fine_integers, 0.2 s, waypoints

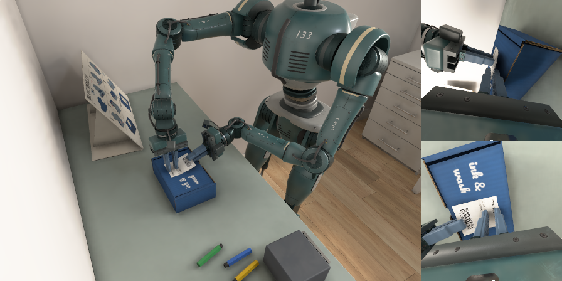R 528 -74 78, 3 12 -99, 98 -19 1, 14. L 459 -63 80, 98 -3 -18, -18 1 -98, 6. Base. Camera 886 566 770, -49 -60 -63, -77 64 0
52801,-7381,7849,-23633,-19522,-1611,1411,45929,-6302,8029,-13179,13669,-11403,612,0,0,0

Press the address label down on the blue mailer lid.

52776,-7390,7112,-23619,-19519,-1581,1407,45949,-6293,8029,-13197,13667,-11421,1428,4,1,1
